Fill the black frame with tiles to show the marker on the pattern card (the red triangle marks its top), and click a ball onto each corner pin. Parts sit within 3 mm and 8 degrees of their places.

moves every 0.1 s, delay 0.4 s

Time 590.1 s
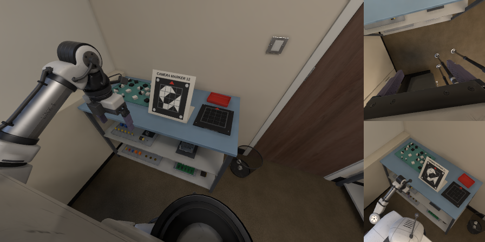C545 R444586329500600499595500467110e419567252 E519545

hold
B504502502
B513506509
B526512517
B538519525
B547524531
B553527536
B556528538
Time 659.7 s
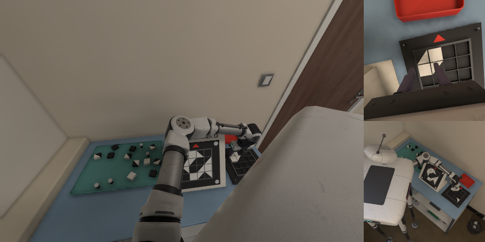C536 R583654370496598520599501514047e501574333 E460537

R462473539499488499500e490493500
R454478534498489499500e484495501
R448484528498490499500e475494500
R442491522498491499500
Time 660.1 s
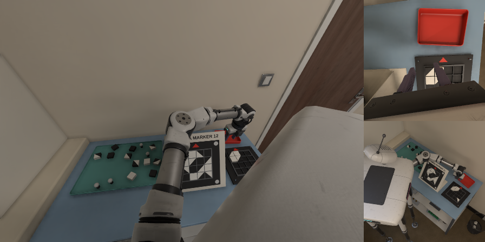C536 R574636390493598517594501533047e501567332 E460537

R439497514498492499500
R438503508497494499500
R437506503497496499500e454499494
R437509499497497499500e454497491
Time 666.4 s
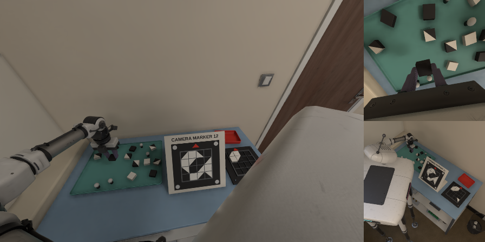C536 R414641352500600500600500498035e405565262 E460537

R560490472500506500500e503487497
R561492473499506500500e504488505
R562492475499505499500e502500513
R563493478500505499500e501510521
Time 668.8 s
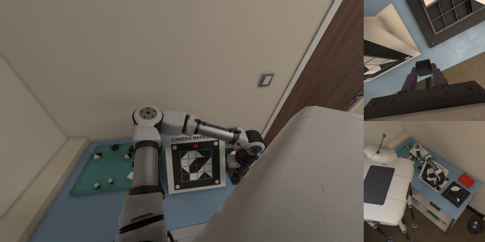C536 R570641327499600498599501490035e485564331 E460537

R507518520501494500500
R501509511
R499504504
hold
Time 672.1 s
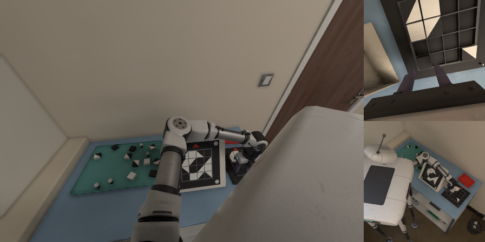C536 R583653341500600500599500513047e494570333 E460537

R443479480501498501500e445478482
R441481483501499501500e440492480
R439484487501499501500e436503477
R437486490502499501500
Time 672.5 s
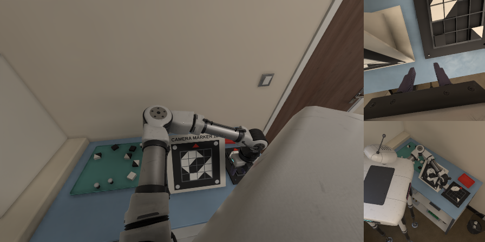C536 R565640328499600502599500516047e475558329 E460537

R436488493502499501500
R436490496502500501500
R436492499502500501500
R435494502e446501442
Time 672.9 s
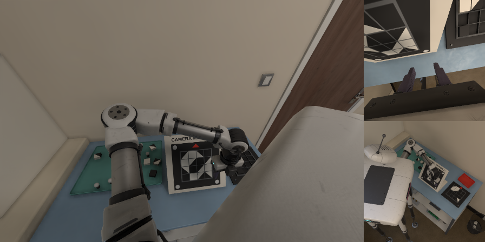C536 R541632322499600505598500518047e449556318 E460537

R435496505502500501500
R436498507502500501500
R437501509502501501500
R437503512502501501500e473511441
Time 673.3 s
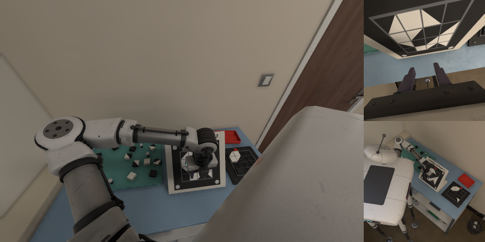C536 R517628321499600508598500518047e429556303 E460537

R438506515503501501500e481510447
R439509518503501501500
R441512522502501501500
R442515525502502501500e493516475
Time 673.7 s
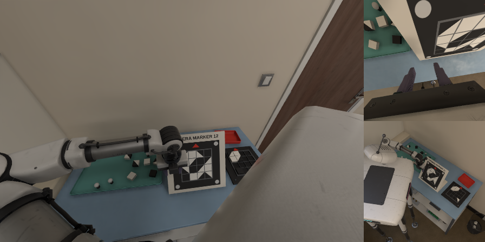C536 R491627324499599511599499517047e411560277 E460537

R446519528503502501500e496516486
R450523532503502501500e497517496
R456528536502503501500e498521507
R462532539502503501500e500522516
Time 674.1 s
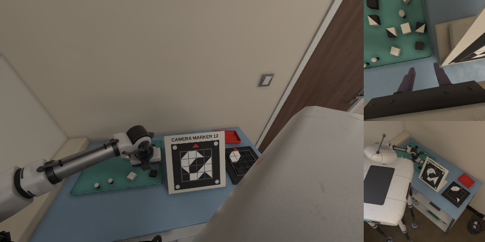C536 R465631331499599514599499515047e404566257 E460537

R471536539502503501500e502523523
R480536537502503501500e503521524
R490529528
R496519518
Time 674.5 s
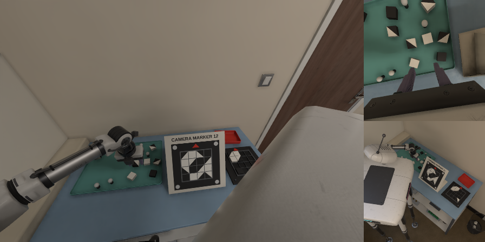C536 R442642346499598518599499511047e402576256 E460537

R499509509501500500500
hold
R501500501
hold
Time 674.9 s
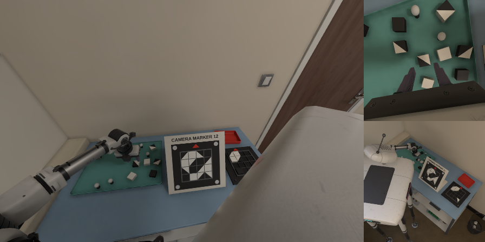C536 R434656359499598519600499508047e404584265 E460537

hold
hold
R500507500
R501515500
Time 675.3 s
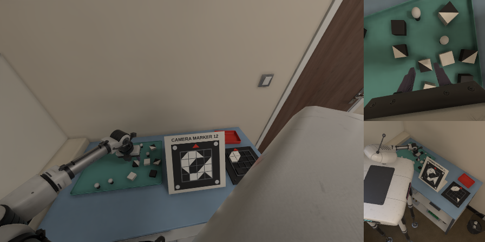C536 R434657361499598520600499507047e404584265 E460537

R501517501
R500515501
R500511500
R500508499
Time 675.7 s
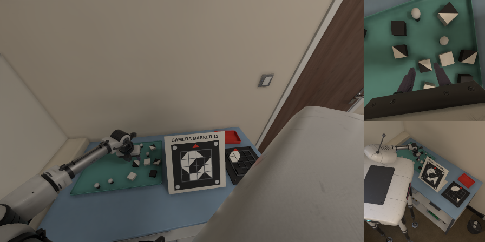C536 R434658361499598520600499507047e404585265 E460537

R500504500e500498501
hold
hold
R500500500500501500460
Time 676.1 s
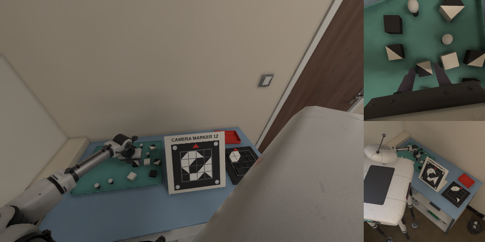C536 R435664361499598520600499507047e404589266 E460537

R500500500500501500460
R500500500500500500460
hold
hold
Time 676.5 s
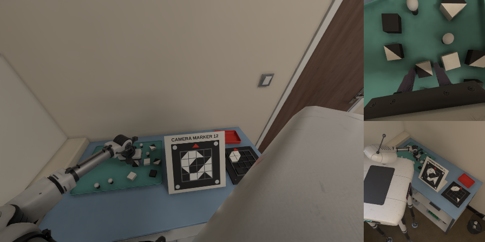C536 R434665361499598520600499507047e404588266 E460537

R500500500500500500465
hold
hold
hold
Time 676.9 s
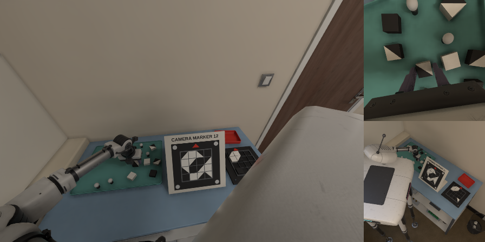C536 R434665361499598520600499507036e404588266 E460537

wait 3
R500489500
R501476498
R504460490500502500500
R508450481500504500500
R517446475500505500500e497469480
R527449472500506500500e499467482
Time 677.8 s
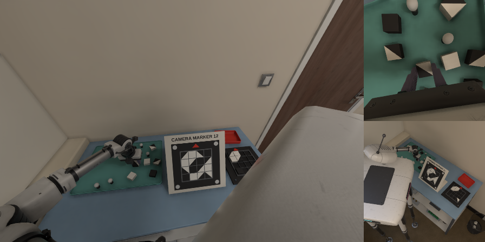C536 R435662361499598520600499507035e404586265 E460537

R536454470499507500500e501469486
R541458470499506499500e502475489
R546463470499506499500e503479495
R550467471500506500500e503480499
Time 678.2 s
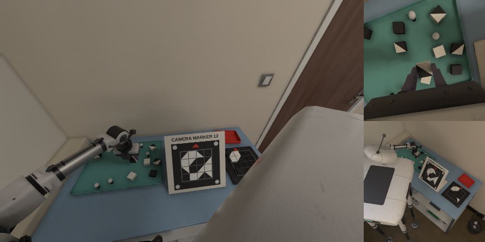C536 R438644355500598521600499503035e403578259 E460537

R553472473500506500500e505481508
R556476474499505499500e507481516
R559480477499504499500e510479525
R561484479499504500500e514478535
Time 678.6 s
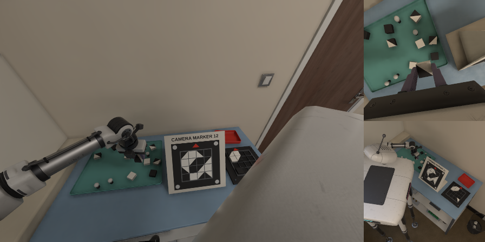C536 R454626342502598520600500494035e403566254 E460537

R564489481500504500500e519479544
R566493484500503499500e522493556
R566498487500502499500e529498564
R566502491499502499500e537505571
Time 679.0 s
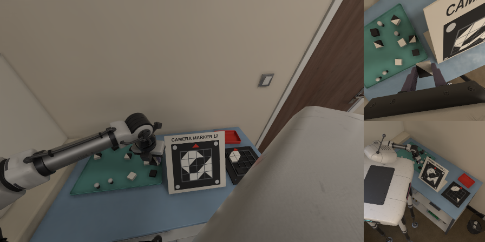C536 R477615331503598520599500487035e406557260 E460537

R566505494e547501569
R567509497500500499500e554505567
R565513500e560509561
R564517504500498499500e563508552
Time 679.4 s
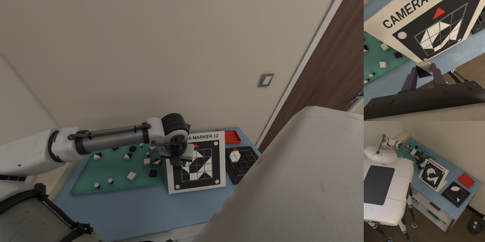C536 R507612323503598520598500482035e421552290 E460537

R562520508500497499500
R561522512500497500500
R559525516501496500500
R556528520501495499500e558512521
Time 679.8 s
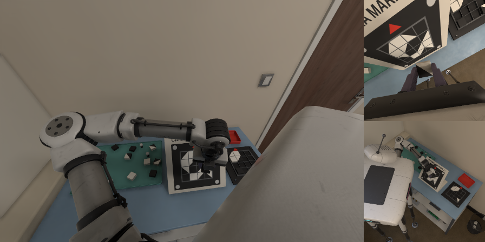C536 R531616322503598520598500482035e439554311 E460537

R551531526500494499500e552517516
R547533531500493499500e548522513
R541535536501492499500e544523509
R533537540501491499500e537524506
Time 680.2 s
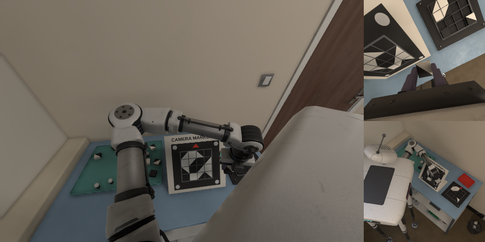C536 R560627327501598520599501488035e472559328 E460537

R523538542501490499500
R514538541501491499500
R506530532501493500500
R501520521501495500500
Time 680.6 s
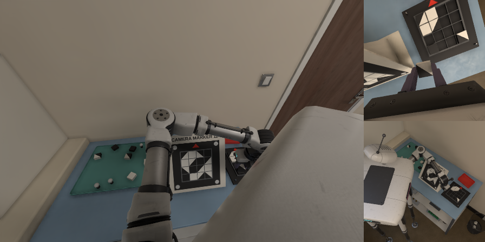C536 R577639338500598519600501497035e488565332 E460537

R499509511
hold
hold
hold
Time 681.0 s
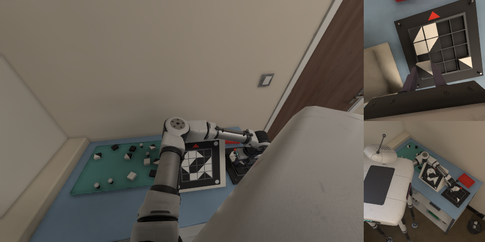C536 R584655354497598520599501510035e498577333 E460537

R499505501
R499510500e501502500
R500512500
R501509500
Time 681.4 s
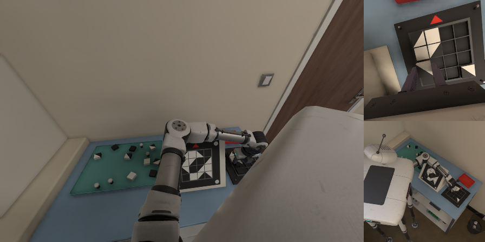C536 R584656356497598520599501511035e498578333 E460537

R500508500
R499508500
R500507500
R500505500
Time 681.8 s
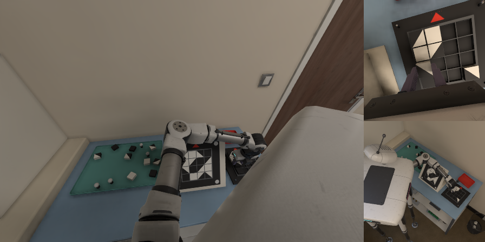C536 R584660356497598520599501511035e499579333 E460537

hold
hold
R500500501499500500514
R500500501499500500512
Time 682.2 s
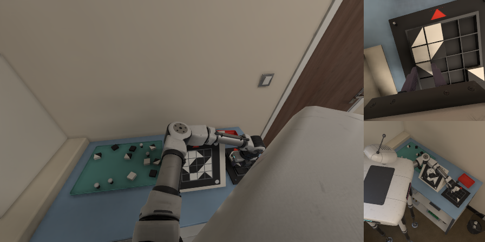C536 R584663356497598520599501511035e499581333 E460537

R500500500
hold
R500498500
R502490503
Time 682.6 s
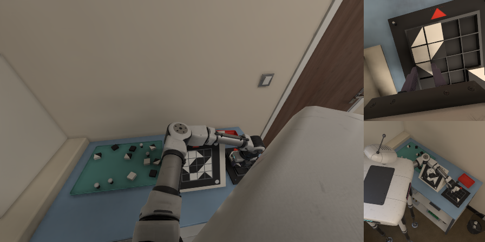C536 R584663356497598519599501511036e499581333 E460537

R504478507
R504464517500499500500e504482499
R503453527500498500500e504477498
R495449537500497500500e501478498
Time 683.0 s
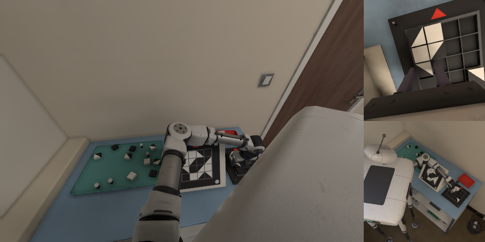C536 R584662356497598519599501511047e499581333 E460537

R486452541500497500500e495481498
R476455542499498499500e489483499
R468459539498498499500e485483499
R459464534498499500500e477485498
